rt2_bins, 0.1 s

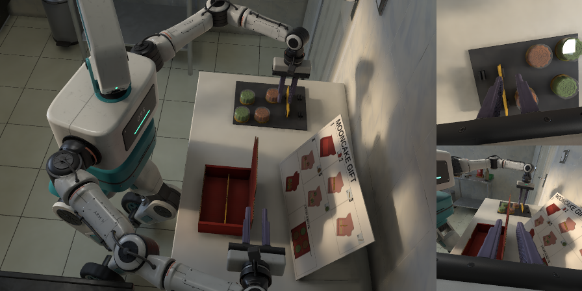R 554 -180 275, -25 93 -26, 97 26 0, 30. L 501 432 79, 2 -10 -99, -96 -27 1, 26. Base. Camera 613 -734 1256, -18 58 -79, 94 34 4

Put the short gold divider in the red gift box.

0 128 128 128 128 128 128 195 131 133 128 128 128 128 203 128 128 128
